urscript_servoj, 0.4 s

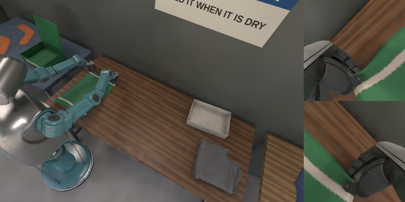R joints 70 -1 -41 32 20 -55 26, 713 -121 16, -2 0 -100, 100 0 -2, 14, tips 15 31 124, 21 61 125, 4 60 125. L joints 67 -1 -31 36 13 -57 22, 711 131 15, -2 0 -100, -100 0 2, 0, tips 17 -43 120, 21 -58 124, 4 -58 123. Torso joints 289. Base. Camera -66 -791 1166, 54 20 -81, 47 -88 10
servoj([1.2283, -0.0088, -0.7120, 0.5588, 0.3578, -0.9526, 0.4474]) # right
rq_move(218) # right
set_thumb([0.015, 0.031, 0.124]) # right
set_index([0.021, 0.061, 0.125]) # right
set_middle([0.004, 0.060, 0.125]) # right
servoj([1.1715, -0.0143, -0.5461, 0.6230, 0.2289, -0.9902, 0.3848]) # left
rq_move(254) # left
set_thumb([0.017, -0.043, 0.120]) # left
set_index([0.021, -0.058, 0.124]) # left
set_middle([0.004, -0.058, 0.123]) # left
set_torso([0.289])
set_base([0.000, 0.000, 0.0000])

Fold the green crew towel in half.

servoj([1.2036, 0.0088, -0.7150, 0.6145, 0.3490, -0.9755, 0.4632]) # right
rq_move(250) # right
set_thumb([0.015, 0.038, 0.124]) # right
set_index([0.021, 0.054, 0.125]) # right
set_middle([0.004, 0.053, 0.125]) # right
servoj([1.1605, 0.0099, -0.5961, 0.6682, 0.2628, -1.0104, 0.4125]) # left
rq_move(255) # left
set_thumb([0.020, -0.070, 0.106]) # left
set_index([0.020, -0.036, 0.114]) # left
set_middle([0.005, -0.049, 0.120]) # left
set_base([0.000, 0.000, -0.0005])
